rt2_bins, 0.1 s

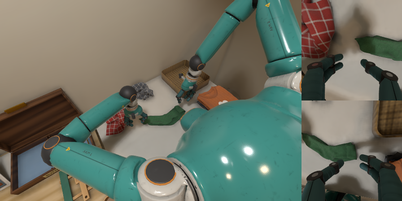R 348 -124 900, 0 21 -98, 1 -98 -21, 37, tips 0 -28 145, 12 26 146, -12 27 146. L 391 161 866, -1 0 -100, -42 -91 0, 42, tips 0 30 145, 12 -29 147, -12 -29 146. Base. Camera 1 254 1545, 55 -27 -79, -53 -85 -8

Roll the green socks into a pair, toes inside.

0 128 131 124 114 128 128 182 128 129 128 128 128 128 128 127 128 130 120 125 124 129 124 155 128 134 128 128 122 128 128 122 128 128 128 128
